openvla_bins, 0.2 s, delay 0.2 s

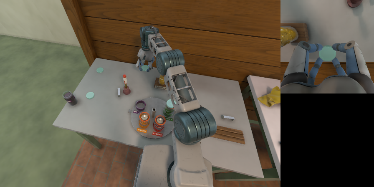R 37 -193 929, 0 57 82, -53 -70 48, 51, tips 0 -33 157, 35 0 157, 0 36 158, -35 0 157. Base. Camera 757, 0 -57 -82

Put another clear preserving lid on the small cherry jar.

134 149 101 128 128 128 57 128 128 128 128 128 128 128 128 128 128 128 128 128 128 128
